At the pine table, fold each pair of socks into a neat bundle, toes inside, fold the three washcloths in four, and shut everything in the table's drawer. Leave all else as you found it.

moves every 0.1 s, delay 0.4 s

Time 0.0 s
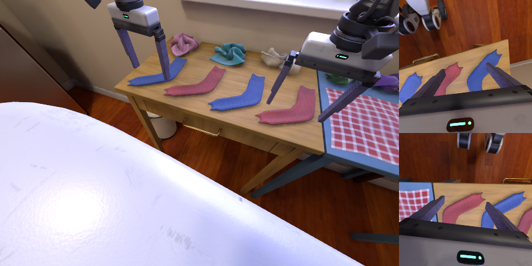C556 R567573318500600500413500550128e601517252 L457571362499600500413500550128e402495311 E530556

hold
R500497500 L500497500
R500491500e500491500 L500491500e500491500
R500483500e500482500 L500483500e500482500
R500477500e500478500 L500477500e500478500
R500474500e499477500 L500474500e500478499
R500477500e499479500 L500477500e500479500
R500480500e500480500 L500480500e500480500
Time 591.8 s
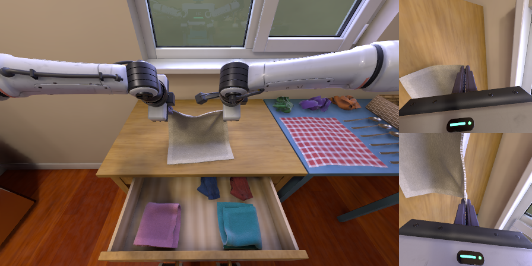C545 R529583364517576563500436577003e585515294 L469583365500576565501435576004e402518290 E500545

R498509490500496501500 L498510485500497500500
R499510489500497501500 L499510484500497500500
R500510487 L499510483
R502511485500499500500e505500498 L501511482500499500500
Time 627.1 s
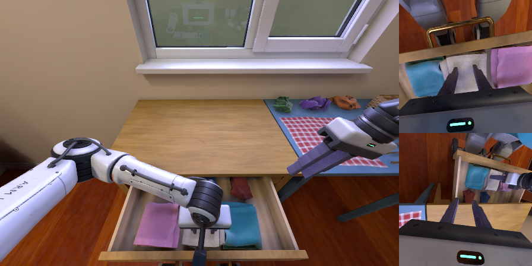C545 R568589298467594500406467500043e635529238 L502641275500600499400500501046e430567295 E500545

hold
hold
hold
L500502500
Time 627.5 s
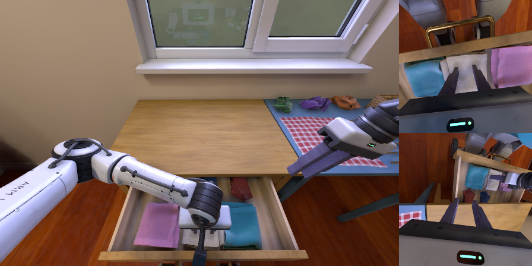C545 R568589298467594500406467500043e635529238 L502641275500600500400500501043e430567295 E500545

L500503500
L500503500
L500503500
L500503500
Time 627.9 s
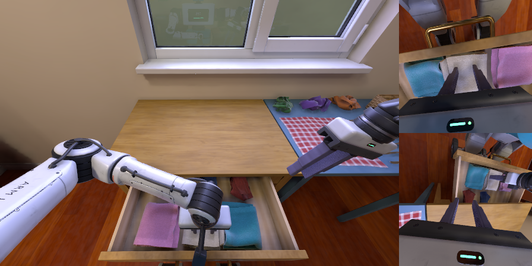C545 R568589298467594500406467500043e635529238 L502641275500600500400500501045e430567295 E500545

hold
hold
L499502500
L498502500
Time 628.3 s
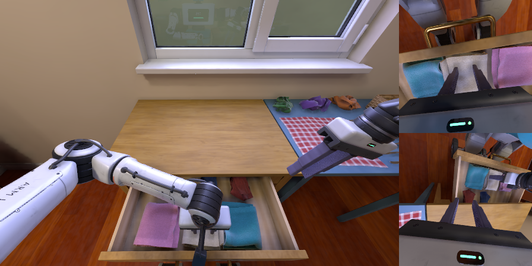C545 R568589298467594500406467500043e635529238 L502642275500600500400500501045e430567295 E500545

L496502500
L495502500
L495503500
L495503500
L495503500
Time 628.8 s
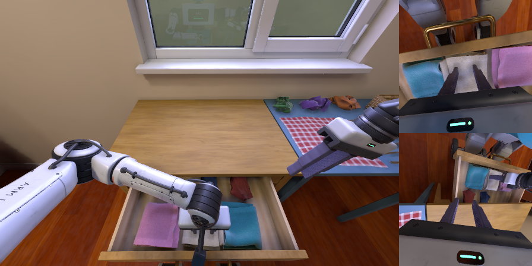C545 R568589298467594500406467500043e635529238 L502642275500600500400500501045e430567295 E500545

L494502500
hold
hold
hold
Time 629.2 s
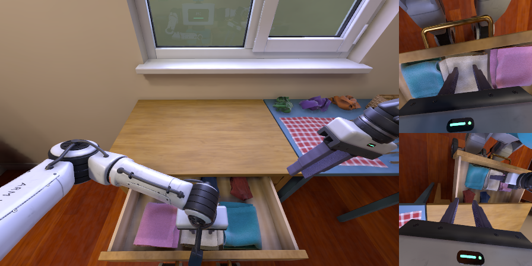C545 R568589298467594500406467500043e635529238 L500643275501600500400501501045e428567295 E500545

L499494500
L498487500
L498481500499499501500
L499477500499499500497
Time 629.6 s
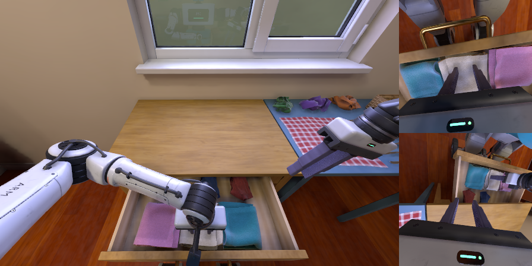C545 R568589298467594500406467500043e635529238 L500642275501600500400501501045e427567295 E500545

L499474501
L497473503500500498495
L493472505500500497500
L489471507500500497500
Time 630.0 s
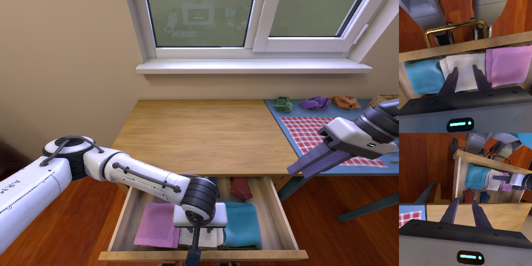C545 R568589298467594500406467500043e635529238 L499636275500600499400500500045e427565295 E500545

L487472509500500497497
L486473510500500497494
L485475509500500497500e475484496
L484477508500500497500e474485494
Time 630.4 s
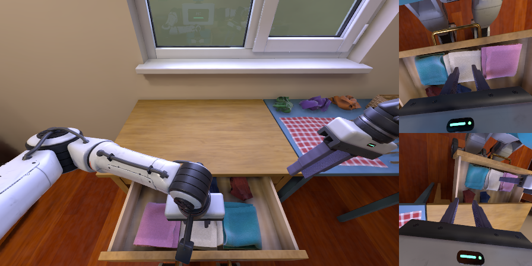C545 R568589298467594500406467500043e635529238 L497624276504600500400504500040e423560297 E500545

L484481507500500496500e472488491
L485484506500500495496
L486486504499500496500
L488489504500500496500
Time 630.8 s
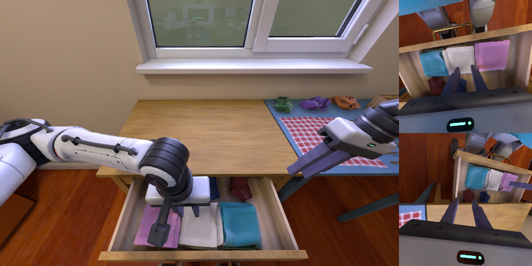C545 R568589298467594500406467500043e635529238 L490612281509600500400509500034e413553296 E500545

L493494502500500498500
L497499501
hold
hold
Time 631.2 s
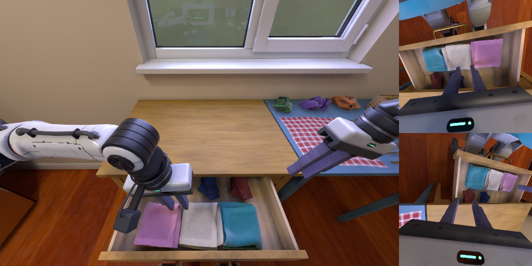C545 R568589298467594500406467500043e635529238 L484605283516599500401516500030e401549291 E500545

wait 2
B495500500
B483500500
B469500500
B461500500
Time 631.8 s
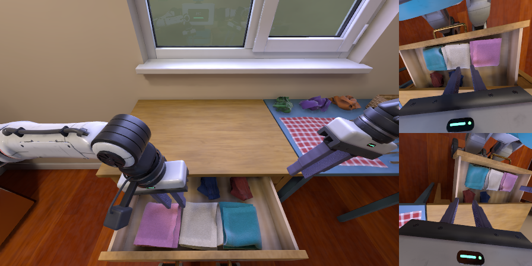C545 R568589298467594500406467500043e635529238 L483604283517599500401517500030e397548289 E500545

B463500500
B476500500
hold
hold
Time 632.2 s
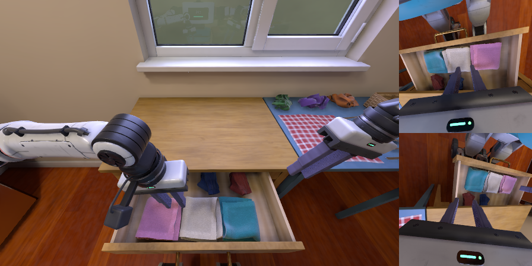C545 R568589298467594500406467500043e635529237 L483604283517599499401517500030e397548289 E500545

hold
hold
hold
hold
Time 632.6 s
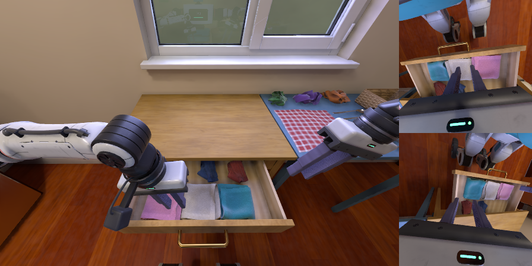C545 R568589298467594501406467500043e635530238 L483604284517599500401517500030e397548290 E500545

L500500499501504500500
L500500497501507499500
L500500495501509499500
L501500495502511499500
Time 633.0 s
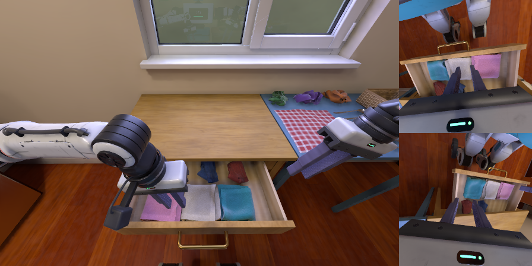C545 R568589298467594500406467500043e635529238 L483604283517599500401517500030e397548289 E500545

L501501495502512499500
L501501494502512499500
L501501494502513498500
L501502494502514498497
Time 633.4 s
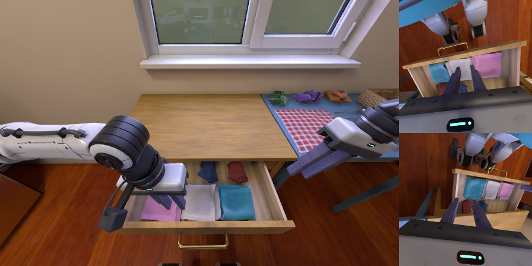C545 R568589298467594500406467500043e635529238 L483604282518598499402518509030e397548289 E500545

L501502494503515499500
L501502493503516499500
L502503492502516498500
L502503492502516498500
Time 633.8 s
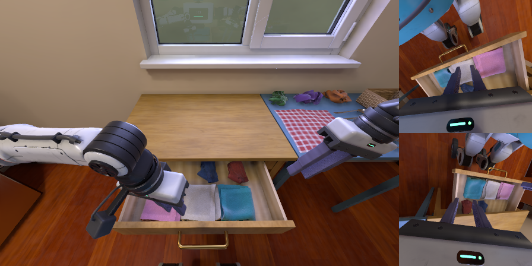C545 R568589298467594500406467500043e635529238 L483604280520598499406519529030e396549288 E500545

L501503493503517498500
L502504493503517498500
L502505492503517498500
L503505492503518498500
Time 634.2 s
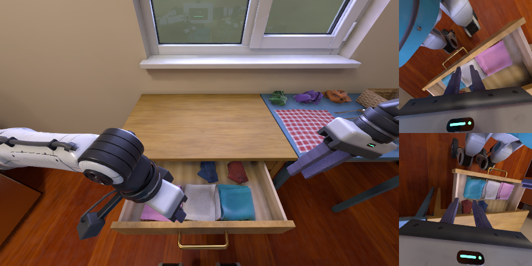C545 R568589298467594500406467500043e635529238 L484605277522598498416520551027e395550288 E500545

L503505492503518498500
L503505492503518499500
L503506492503517499500
L503507492503517498500
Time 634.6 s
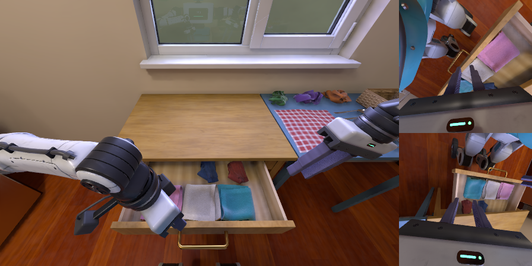C545 R568589298467594500406467500043e635529238 L484607273524597496433519572027e395551287 E500545

L504510491503517498500
L505513491503517498500e504505501
L506515492502516498500e505506501
L507516493502515498500e506508501
